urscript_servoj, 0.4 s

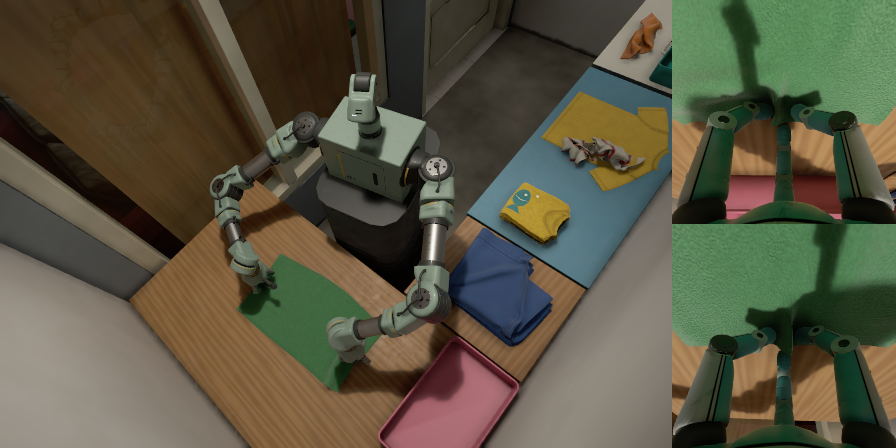R joints 63 42 -77 97 104 -115 127, 490 -262 798, -2 -13 -99, 81 -58 6, 26, tips 0 -19 146, 19 13 146, -18 11 147. L joints 88 26 -116 82 -117 81 -125, 551 191 798, 3 13 -99, -94 -33 -7, 24, tips 0 18 146, 18 -13 146, -17 -10 147. Torso joints 360. Base. Camera 674 439 2204, -32 -35 -88, -50 85 -16
servoj([1.1003, 0.7287, -1.3440, 1.6970, 1.8105, -2.0003, 2.2217]) # right
rq_move(208) # right
set_thumb([0.000, -0.019, 0.146]) # right
set_index([0.019, 0.013, 0.146]) # right
set_middle([-0.018, 0.011, 0.147]) # right
servoj([1.5358, 0.4458, -2.0297, 1.4360, -2.0468, 1.4156, -2.1764]) # left
rq_move(212) # left
set_thumb([0.000, 0.018, 0.146]) # left
set_index([0.018, -0.013, 0.146]) # left
set_middle([-0.017, -0.010, 0.147]) # left
set_torso([0.360])
set_base([0.000, 0.000, 0.0000])

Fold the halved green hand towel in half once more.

servoj([1.0962, 0.7172, -1.3486, 1.6844, 1.8032, -1.9990, 2.2209]) # right
rq_move(234) # right
set_thumb([0.000, -0.011, 0.147]) # right
set_index([0.013, 0.008, 0.146]) # right
set_middle([-0.011, 0.006, 0.147]) # right
servoj([1.5281, 0.4344, -2.0317, 1.4245, -2.0467, 1.4157, -2.1748]) # left
rq_move(236) # left
set_thumb([0.000, 0.010, 0.147]) # left
set_index([0.015, -0.008, 0.147]) # left
set_middle([-0.009, -0.006, 0.147]) # left
set_base([0.000, 0.000, -0.0002])
